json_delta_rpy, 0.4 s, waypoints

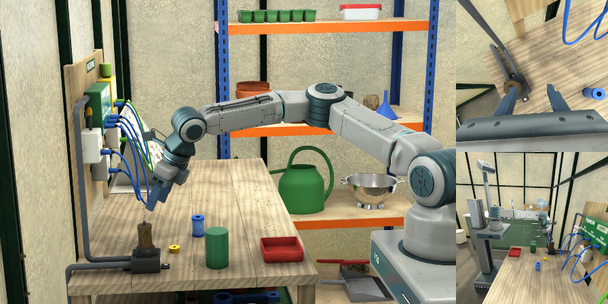R 670 -282 161, 39 -18 -90, -40 -92 1, 56. Base. Camera 578 1207 650, -6 -97 -24, -100 6 -2

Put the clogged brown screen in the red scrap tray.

{"arm": {"position": {"x": 30.6, "y": 41.4, "z": -4.2}, "rotation": {"roll": 0.3, "pitch": 0.7, "yaw": 2.9}}}
